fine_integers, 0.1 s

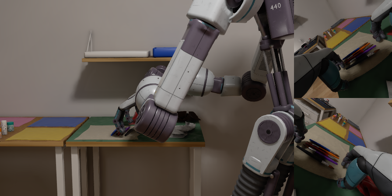R 696 -42 800, 0 -1 -100, 85 53 0, 50, tips 21 23 154, 29 93 155, 6 93 155. L 562 130 801, 1 0 -100, -85 -53 0, 50, tips 21 -23 153, 29 -93 155, 6 -93 154. Base. Camera -784 1398 1202, 69 -71 -14, -72 -70 -1
69645,-4211,79964,15143,27438,-112,5024,2101,2255,15357,2950,9339,15458,598,9298,15459,56195,13005,80106,-27496,15169,-105,4991,2113,-2293,15339,2938,-9340,15485,601,-9308,15449,0,0,0

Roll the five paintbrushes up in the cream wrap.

69685,-4181,79901,15147,27432,-114,4941,2104,2409,15360,2947,9185,15459,600,9160,15462,56229,13108,80089,-27490,15176,-107,4983,2123,-2399,15341,2936,-9293,15483,604,-9317,15444,6,-24,1
